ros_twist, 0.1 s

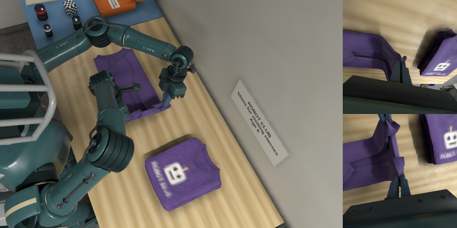R 361 33 129, 28 -16 -95, 6 -98 18, 6. L 513 42 129, -27 -18 -95, 7 -98 17, 3. Base. Camera 237 -464 1134, 25 40 -88, 93 -36 10

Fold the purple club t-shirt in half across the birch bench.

right_twist: {linear: {x: 0.000, y: 0.000, z: 0.000}, angular: {x: 0.00, y: 0.00, z: 0.00}}
right_gripper: {position: 0.005}
left_twist: {linear: {x: 0.000, y: 0.000, z: 0.000}, angular: {x: 0.00, y: 0.00, z: 0.00}}
left_gripper: {position: 0.000}
cmd_vel: {linear: {x: 0.000, y: 0.031}, angular: {z: 0.00}}
